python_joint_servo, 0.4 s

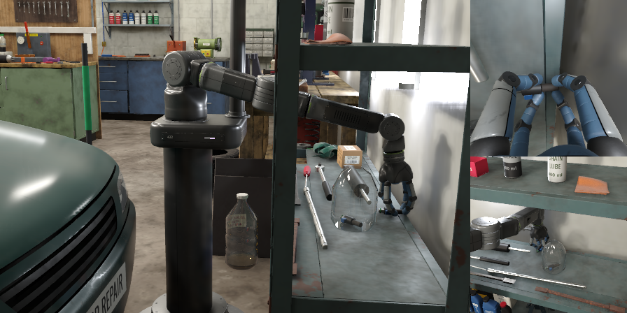R joints -58 102 85 27 88 -68 -139, 222 683 618, 2 16 -99, 70 70 13, 28, tips 0 -24 146, 18 0 147, 0 19 146, -23 0 147. Camera 1774 351 1110, -97 -10 -22, -11 99 1
arm.servo_j([-1.016, 1.774, 1.488, 0.476, 1.543, -1.188, -2.427])
arm.gripper.move(0.028)
arm.move_thumb(0.000, -0.024, 0.146)
arm.move_index(0.018, 0.000, 0.147)
arm.move_middle(0.000, 0.019, 0.146)
arm.move_ring(-0.023, 0.000, 0.147)

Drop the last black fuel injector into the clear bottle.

arm.servo_j([-1.016, 1.778, 1.486, 0.477, 1.540, -1.182, -2.425])
arm.gripper.move(0.007)
arm.move_thumb(0.000, -0.016, 0.143)
arm.move_index(0.006, 0.001, 0.141)
arm.move_middle(0.000, 0.003, 0.140)
arm.move_ring(-0.009, 0.000, 0.141)
